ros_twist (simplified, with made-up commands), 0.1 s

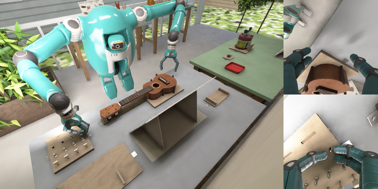R 489 -431 17, 0 0 -100, 50 86 0, 13, tips 0 -16 130, 12 14 131, -12 14 130. L 332 306 59, 18 -21 -96, 77 64 0, 89, tips 0 54 145, 12 -53 147, -12 -53 147. Base. Camera 1004 -347 646, -63 37 -68, 54 84 -3

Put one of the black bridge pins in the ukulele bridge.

right_twist: {linear: {x: -0.001, y: 0.005, z: -0.007}, angular: {x: 0.00, y: 0.00, z: 0.00}}
right_gripper: {position: 0.013}
right_thumb: {thumb_x: 0.000, thumb_y: 0.000, thumb_z: 0.000}
right_index: {index_x: 0.000, index_y: 0.000, index_z: 0.000}
right_middle: {middle_x: 0.000, middle_y: 0.000, middle_z: 0.000}
left_twist: {linear: {x: 0.000, y: 0.000, z: 0.000}, angular: {x: 0.00, y: 0.00, z: 0.00}}
left_gripper: {position: 0.089}
left_thumb: {thumb_x: 0.000, thumb_y: 0.000, thumb_z: 0.000}
left_index: {index_x: 0.000, index_y: 0.000, index_z: 0.000}
left_middle: {middle_x: 0.000, middle_y: 0.000, middle_z: 0.000}
cmd_vel: {linear: {x: 0.000, y: 0.000}, angular: {z: 0.00}}
